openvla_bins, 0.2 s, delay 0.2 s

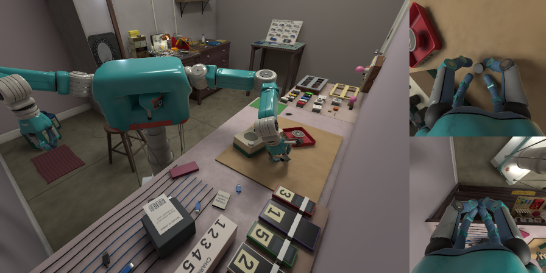R -551 33 677, 3 80 60, 99 -12 11, 5, tips 0 -9 124, 9 0 124, 0 9 123, -9 0 123. L 333 84 815, 53 55 64, 35 55 -76, 30, tips 0 22 123, 22 0 123, 0 -22 123, -24 0 123. Base. Camera 598, -2 -80 -60

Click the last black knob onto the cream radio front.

128 128 128 128 128 128 8 128 128 128 128 128 128 128 128 128 128 128 128 124 124 123 128 127 129 62 128 128 128 128 128 128 128 128 128 131 128 128 128 128 128
